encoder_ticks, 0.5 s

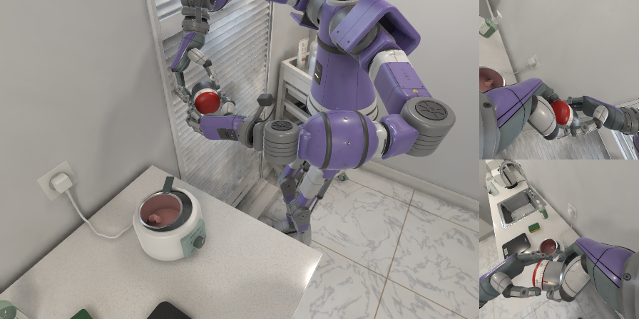R joints 116 -8 -93 56 -71 64 -97, 467 250 1264, -39 58 -71, 88 1 -47, 54, tips 15 12 124, 21 81 125, 4 82 125, -12 74 122. L joints 45 83 -38 96 161 -43 22, 457 289 1263, 3 -100 0, -96 -3 26, 53, tips 16 -19 124, 21 -87 128, 3 -87 125, -12 -85 122. Torso joints 538. Camera 522 907 1675, -15 -70 -70, -98 22 0
3370,1960,991,2684,1235,2778,944,54,15,12,124,21,81,125,4,82,125,-12,74,122,2561,2995,1612,3137,3883,1559,2298,53,16,-19,124,21,-87,128,3,-87,125,-12,-85,122,538

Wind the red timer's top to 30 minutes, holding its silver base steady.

3369,1961,993,2682,1239,2781,940,39,19,56,111,20,51,118,4,65,121,-12,74,122,2286,2775,1998,3094,3836,1505,1982,39,14,-58,109,20,-71,127,6,-61,119,-12,-85,122,538
